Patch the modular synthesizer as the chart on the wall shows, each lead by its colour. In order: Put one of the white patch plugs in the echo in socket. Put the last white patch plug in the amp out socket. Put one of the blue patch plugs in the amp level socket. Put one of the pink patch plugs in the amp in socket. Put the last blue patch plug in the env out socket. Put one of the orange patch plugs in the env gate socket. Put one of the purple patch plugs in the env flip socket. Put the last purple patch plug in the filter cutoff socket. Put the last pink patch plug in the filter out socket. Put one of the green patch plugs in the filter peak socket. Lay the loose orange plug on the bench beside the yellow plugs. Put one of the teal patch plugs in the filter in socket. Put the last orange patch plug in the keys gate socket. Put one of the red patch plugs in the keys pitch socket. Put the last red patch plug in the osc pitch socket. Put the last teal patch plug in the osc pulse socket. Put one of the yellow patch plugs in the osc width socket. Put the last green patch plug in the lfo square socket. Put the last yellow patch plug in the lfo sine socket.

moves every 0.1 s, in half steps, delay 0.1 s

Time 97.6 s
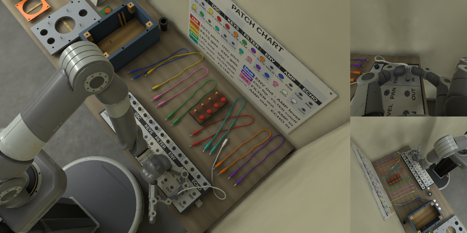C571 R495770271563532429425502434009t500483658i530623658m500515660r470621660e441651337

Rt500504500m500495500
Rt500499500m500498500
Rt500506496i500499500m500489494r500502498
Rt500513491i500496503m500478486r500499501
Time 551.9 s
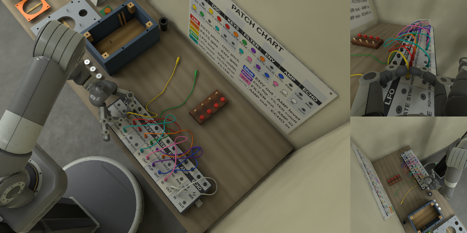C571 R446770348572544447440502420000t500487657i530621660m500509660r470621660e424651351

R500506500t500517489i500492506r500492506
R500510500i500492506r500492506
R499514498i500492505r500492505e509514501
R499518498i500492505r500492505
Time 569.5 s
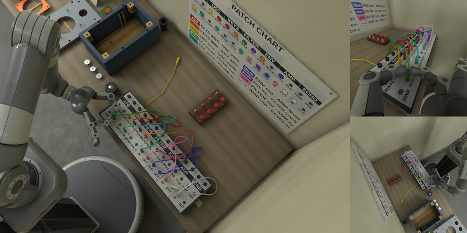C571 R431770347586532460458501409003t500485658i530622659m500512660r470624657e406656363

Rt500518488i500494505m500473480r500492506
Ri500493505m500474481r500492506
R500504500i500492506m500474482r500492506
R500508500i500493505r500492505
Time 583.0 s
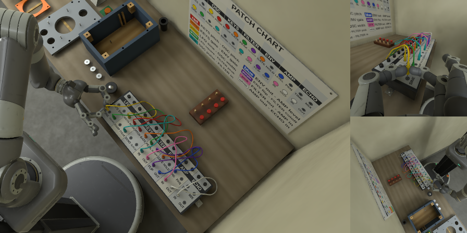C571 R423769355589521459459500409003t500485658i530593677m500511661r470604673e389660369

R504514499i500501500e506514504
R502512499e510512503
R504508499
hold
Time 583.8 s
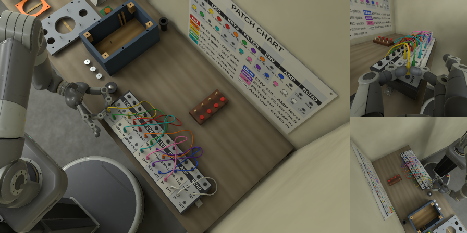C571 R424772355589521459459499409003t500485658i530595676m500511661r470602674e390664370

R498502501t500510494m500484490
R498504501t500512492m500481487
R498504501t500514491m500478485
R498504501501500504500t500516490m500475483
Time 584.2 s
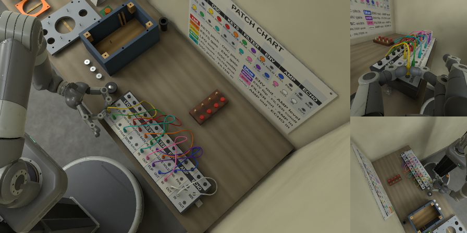C571 R424773355589521459459499409003t500485658i530595676m500511661r470602674e390664370

R498504501502500506500t500517488m500473480
R500504500503500507500t500516489i500499500m500475482
R498504501504500509500t500517488m500473480
R500506500504500509500t500518487m500471478
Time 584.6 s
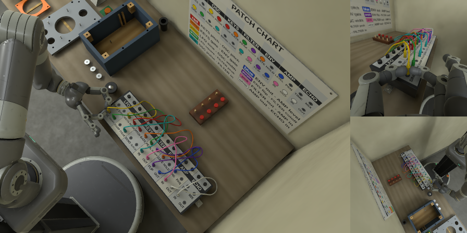C571 R424773355588526460459499409003t500485658i530594676m500511662r470602674e391663369

R502506499504500509500i500501500
R500506500506500509500
R500506500
R500506500501500504500
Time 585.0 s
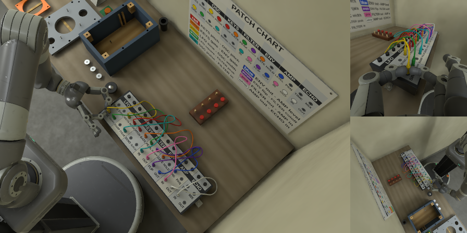C571 R424774355586532461459500409003t500485658i530595676m500511661r470602674e395660367

hold
R504502499
hold
R500500500
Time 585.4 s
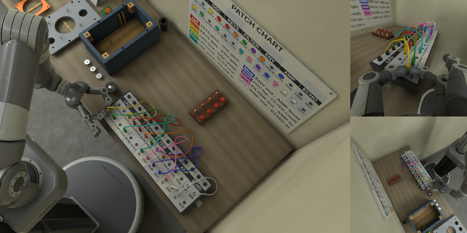C571 R423774355586533461459499409003t500485658i530595676m500511661r470602674e396659367

hold
hold
hold
Rt500514490m500478485r500504497
Rt500505497m500492496r500502499
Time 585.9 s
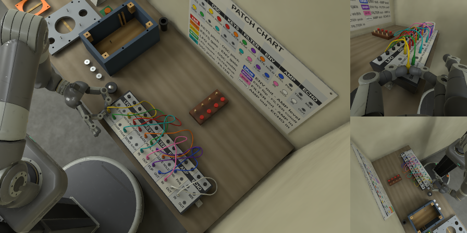C571 R423774355586533461459499409003t500485658i530595676m500511661r470602674e396659367

Rt500499500m500501500r500501500
Rt500498500m500502500
Rt500496500m500504500
Rt500495500i500505497m500506500r500504497
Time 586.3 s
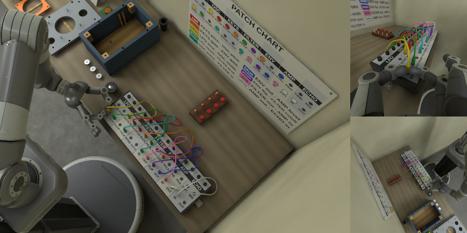C571 R423774355586533461459499409005t500484658i530595676m500512661r470602674e396659367

Rt500497500i500517491r500513491
Ri500520489m500502499r500517488
R502498499t500501499i500518488r500514490
R506494498502500499500t500501500i500511491r500510492
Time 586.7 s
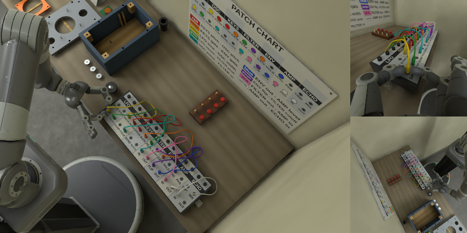C571 R423774355586533461459499409013t500480658i530613667m500517660r470616664e396659367

R509490494502502499500i500505496
R510486494502502499500i500506495r500504496
R509484494504502499500
Ri500505496r500502498
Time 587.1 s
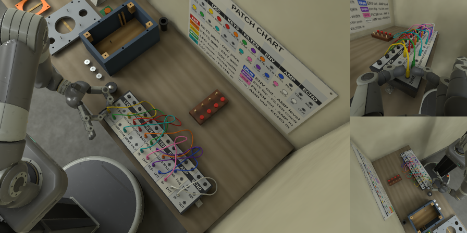C571 R425772354586533461458501409012t500481658i530618663m500516660r470623659e397657366

Ri500505496r500504496
R500500500i500505496
Ri500503497
Rt500504500m500496500r500503497
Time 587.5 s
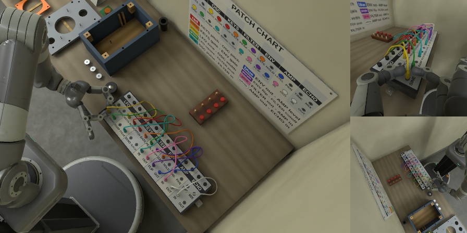C571 R425771354586533461458502409012t500481658i530623659m500516660r470622660e397655365

Rt500505500m500495500
Rt500505500m500495500
Rt500499500m500495500
Rt500500499m500499499
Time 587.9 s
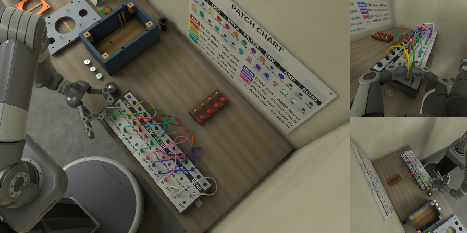C571 R425771354586533461458502409004t500485658i530625657m500512660r470621661e397655365

Rt500507496i500497503m500489494r500502498
Rt500514491i500493506m500479486r500499501
Rt500518488i500493506m500473480r500495504
Rt500518489i500492506m500474481r500493505
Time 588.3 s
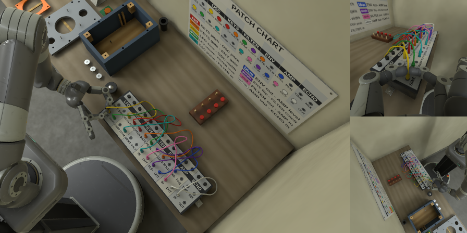C571 R425771354586533461458502409000t500486657i530620661m500509659r470619662e397655365

R500504500i500492506r500492506
R500508500i500492506r500492505
R500510500i500492505r500492505
R502512499i500492505r500494504
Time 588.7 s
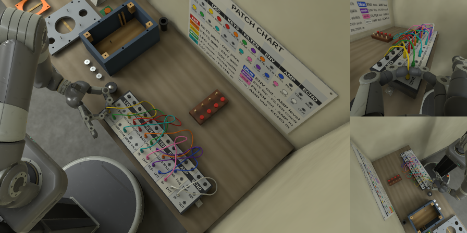C571 R425772354586533461458502409000t500487657i530611668m500509659r470609669e396656366

R502514499i500492505r500493504
R500516500i500492505r500495503
R500518500
R499520498i500497501r500498501e505522507
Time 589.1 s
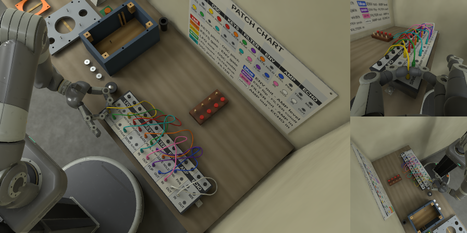C571 R425772354586533461458502409000t500487657i530601674m500509658r470602674e396657366

hold
R499518498i500499500
R499512498i500497501r500499500
R499504498
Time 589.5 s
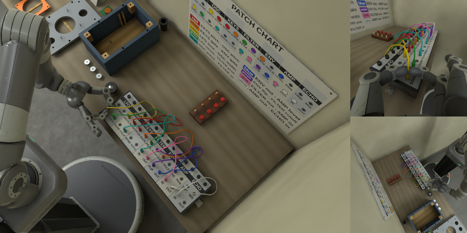C571 R426772354586534461458502409000t500487656i530599675m500509658r470600675e398657366

Ri500496501m500474482r500498501
Ri500498501r500497501
R499504498499500498500
hold
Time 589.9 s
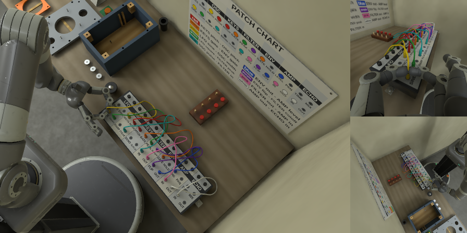C571 R425772354586534461458502409000t500487657i530595676m500509659r470597676e397656366

R500500500500500500500r500498501
hold
hold
hold
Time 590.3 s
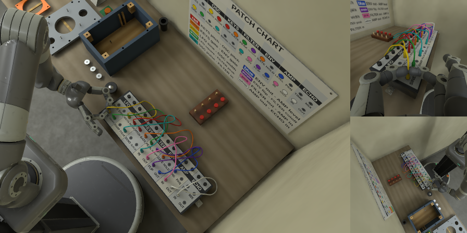C571 R425772354586534461458502409000t500487657i530595676m500509659r470595676e397656366

R500500500
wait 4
Rt500513493i500503498m500479487r500504498
Rt500498502i500516492m500499501r500516491
Rt500479508i500524486m500523509r500521488
Rt500472509i500521486m500531509r500521487
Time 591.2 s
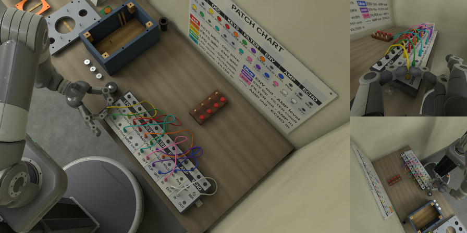C571 R425772354586534461458502409002t500485658i530605671m500511661r470604672e397656366

Rt500473507i500515488m500530507r500515488
Rt500485503i500505496m500514502r500510492
Ri500505496
Ri500503497
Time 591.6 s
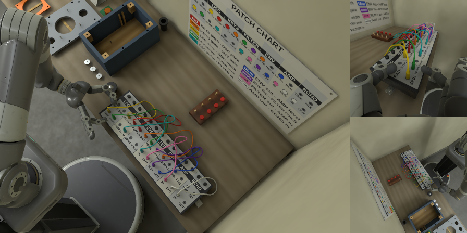C571 R425772354586534461458502409059t500458666i530622660m500541669r470624658e397656366

R493498503
R480492508499500498500i500503497
R468480513i500504496
R465468516
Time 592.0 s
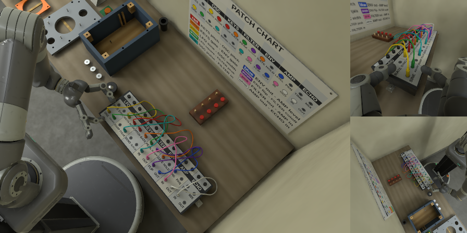C571 R422771355586533461458502409061t500457667i530621660m500541669r470624658e395656366

R469448514i500505496e481458484
R475426512i500503497e486440471
R480414508e485430463
R481412507e482428460
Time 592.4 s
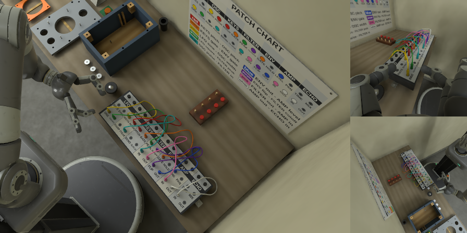C571 R416757358586533461458502409060t500457667i530624658m500541669r470624658e390646362

R484410509e482430455
R484410509e481434454
R487422505e483446457
R491438504e486460465
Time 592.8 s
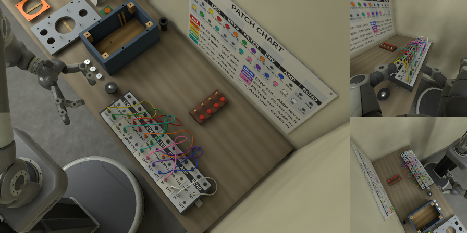C571 R412740360586534461458502409060t500457667i530624657m500541669r470624658e386630352

R495462504
R499486503
hold
hold
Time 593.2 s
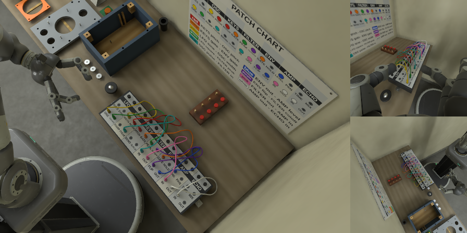C571 R411731361586533461458502409060t500457667i530624657m500541669r470624658e385624347

hold
hold
hold
hold
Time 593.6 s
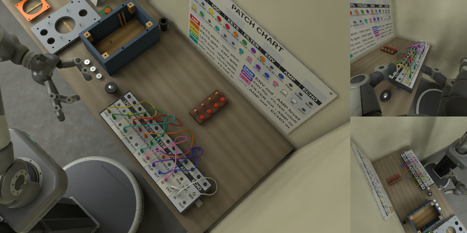C571 R411731361586533461458502409060t500457667i530624657m500541669r470624658e384625347

hold
hold
hold
hold
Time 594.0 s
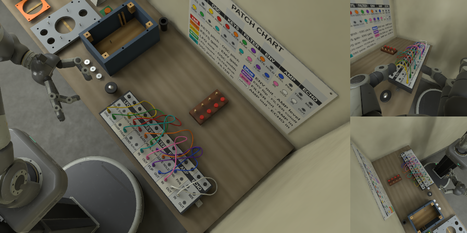C571 R411731361586533461458502409060t500457667i530624657m500541669r470624658e384625347

done
